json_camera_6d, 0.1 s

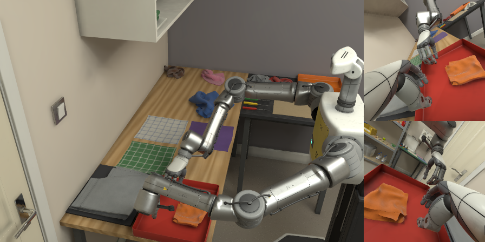R -31 303 1623, -13 93 33, -57 20 -79, 34, tips 14 25 134, 25 75 135, 6 76 135, -12 76 131. L -107 360 1484, 0 74 67, 2 67 -74, 35, tips 14 -25 134, 25 -76 135, 7 -76 135, -11 -77 131. Base. Camera 1195, 0 -85 -53
{"right": {"position": [-0.031, 0.303, 1.623], "rotation": [0.809, 0.294, -0.510, -0.574, 0.204, -0.793], "gripper": 0.034, "thumb": [0.014, 0.025, 0.134], "index": [0.025, 0.075, 0.135], "middle": [0.006, 0.076, 0.135], "ring": [-0.012, 0.076, 0.131]}, "left": {"position": [-0.107, 0.360, 1.484], "rotation": [1.000, -0.011, 0.014, 0.017, 0.669, -0.743], "gripper": 0.035, "thumb": [0.014, -0.025, 0.134], "index": [0.025, -0.076, 0.135], "middle": [0.007, -0.076, 0.135], "ring": [-0.011, -0.077, 0.131]}, "base": [0.000, 0.000, 0.000]}

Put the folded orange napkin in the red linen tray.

{"right": {"position": [-0.025, 0.305, 1.621], "rotation": [0.736, 0.340, -0.585, -0.667, 0.219, -0.712], "gripper": 0.035, "thumb": [0.014, 0.025, 0.134], "index": [0.025, 0.075, 0.135], "middle": [0.006, 0.076, 0.135], "ring": [-0.012, 0.076, 0.131]}, "left": {"position": [-0.107, 0.360, 1.484], "rotation": [1.000, -0.011, 0.014, 0.017, 0.669, -0.743], "gripper": 0.035, "thumb": [0.014, -0.024, 0.135], "index": [0.025, -0.076, 0.135], "middle": [0.007, -0.076, 0.135], "ring": [-0.011, -0.076, 0.131]}, "base": [0.000, 0.000, 0.000]}
